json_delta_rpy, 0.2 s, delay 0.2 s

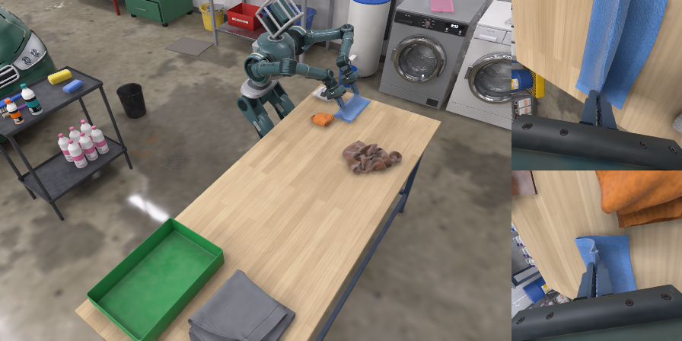R 542 -62 62, 57 1 -82, -82 -1 -57, 4. L 539 121 61, 56 -1 -83, -83 -1 -56, 4. Base. Camera 1280 -1814 1350, -45 56 -69, 80 60 -4

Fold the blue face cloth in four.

{"right": {"position": {"x": -5.7, "y": -0.1, "z": -9.1}, "rotation": {"roll": 0.0, "pitch": -0.3, "yaw": 0.0}, "grip": 0.00}, "left": {"position": {"x": -5.1, "y": -0.1, "z": -8.2}, "rotation": {"roll": 0.0, "pitch": -0.5, "yaw": 0.0}, "grip": 0.00}}
